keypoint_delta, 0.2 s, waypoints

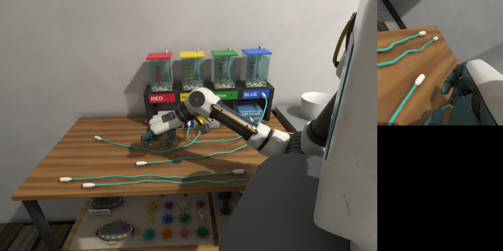R -126 421 635, -36 92 18, -90 -28 -34, 13, tips 17 27 106, 17 67 107, 6 44 74, -10 40 66, -22 39 59. Base. Camera 466, -2 48 88, 100 4 0

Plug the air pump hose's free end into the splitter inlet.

R499506492461484508471484476t500499500i499499500m500500500r500500500l500500500 B500500500
